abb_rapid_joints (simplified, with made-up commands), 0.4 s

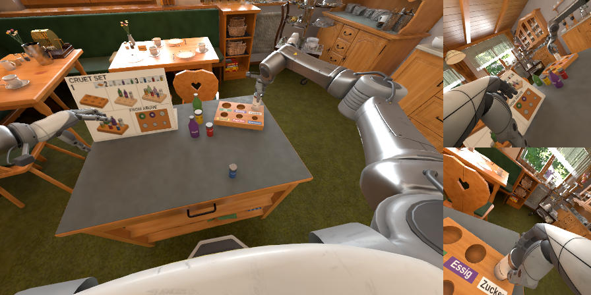R joints 68 53 -59 63 -124 64 -133, 807 -328 919, 0 0 -100, 95 -33 0, 38, tips 14 23 134, 25 77 135, 6 77 135, -11 71 131. L joints 4 92 -17 111 -58 18 140, 555 360 1004, 35 -24 -91, -75 51 -43, 104, tips 9 10 133, 25 -113 134, 6 -113 135, -11 -113 131. Torso joints 693. Base. Camera 130 -12 1385, 61 -10 -79, -17 -99 0
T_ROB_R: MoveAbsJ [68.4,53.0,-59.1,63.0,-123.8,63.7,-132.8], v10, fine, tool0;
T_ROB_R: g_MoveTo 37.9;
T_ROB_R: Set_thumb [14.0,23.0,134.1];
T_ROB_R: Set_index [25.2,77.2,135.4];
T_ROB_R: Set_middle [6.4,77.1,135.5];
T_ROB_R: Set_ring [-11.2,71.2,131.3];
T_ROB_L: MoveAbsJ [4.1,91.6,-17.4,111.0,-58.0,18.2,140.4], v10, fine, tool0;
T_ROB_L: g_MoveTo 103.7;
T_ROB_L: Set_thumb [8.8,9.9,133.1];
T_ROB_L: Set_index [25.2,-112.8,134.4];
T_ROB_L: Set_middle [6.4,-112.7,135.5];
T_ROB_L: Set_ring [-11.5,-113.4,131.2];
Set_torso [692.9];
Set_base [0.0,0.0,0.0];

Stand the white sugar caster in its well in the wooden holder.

T_ROB_R: MoveAbsJ [67.8,52.7,-59.3,62.8,-124.2,62.8,-132.5], v30, fine, tool0;
T_ROB_R: g_MoveTo 23.2;
T_ROB_R: Set_thumb [13.0,28.7,133.2];
T_ROB_R: Set_index [24.3,74.2,134.8];
T_ROB_R: Set_middle [7.1,73.3,134.7];
T_ROB_L: Set_thumb [8.6,10.5,132.9];
T_ROB_L: Set_index [25.3,-113.6,134.5];
T_ROB_L: Set_ring [-11.5,-113.9,130.7];
